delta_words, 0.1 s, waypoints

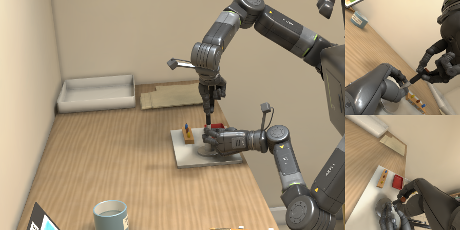R 75 586 1671, 0 100 -1, 18 0 98, 6, tips 15 36 124, 24 58 126, 6 55 125, -10 40 60, -21 40 54. L 78 659 1666, -56 9 83, 83 0 56, 6, tips 16 -36 124, 25 -57 126, 6 -57 125, -10 -43 56, -22 -42 51. Base. Camera 741, -2 34 94, 100 6 0

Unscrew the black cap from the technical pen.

R right 0 ccw 30 close 6t501509497i498493498m500496498r500501499l500501498 L away 1 tipaway 0 close 6t503479491i497514495m499509496r500500500l501502501 B500500500
